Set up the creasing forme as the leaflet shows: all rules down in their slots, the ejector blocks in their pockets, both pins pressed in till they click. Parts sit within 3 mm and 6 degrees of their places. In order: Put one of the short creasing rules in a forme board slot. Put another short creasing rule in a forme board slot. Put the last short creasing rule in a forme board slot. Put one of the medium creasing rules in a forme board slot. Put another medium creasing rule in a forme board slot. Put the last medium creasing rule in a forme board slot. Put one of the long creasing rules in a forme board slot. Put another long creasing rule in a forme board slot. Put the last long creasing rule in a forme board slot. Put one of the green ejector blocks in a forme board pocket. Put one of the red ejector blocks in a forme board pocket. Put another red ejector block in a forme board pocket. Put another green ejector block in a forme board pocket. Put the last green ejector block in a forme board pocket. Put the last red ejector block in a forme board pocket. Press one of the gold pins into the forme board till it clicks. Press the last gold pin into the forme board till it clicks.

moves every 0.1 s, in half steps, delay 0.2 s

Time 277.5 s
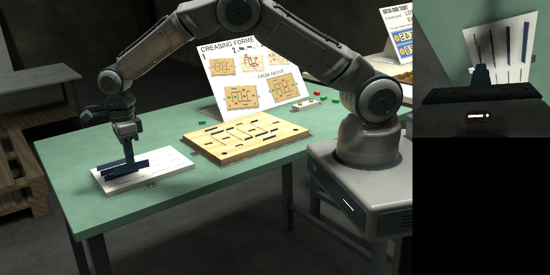C522 R441608497499600500468499595001e518511477

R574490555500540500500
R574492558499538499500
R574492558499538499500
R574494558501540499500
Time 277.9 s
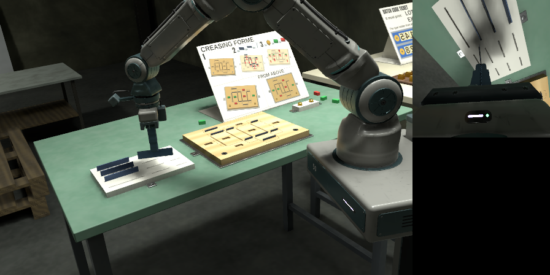C522 R457605509499600500497500600001e527502479

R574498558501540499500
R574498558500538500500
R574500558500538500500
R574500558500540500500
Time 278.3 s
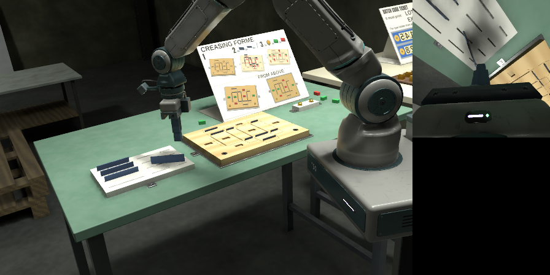C522 R473605521499600500526500597000e534496482

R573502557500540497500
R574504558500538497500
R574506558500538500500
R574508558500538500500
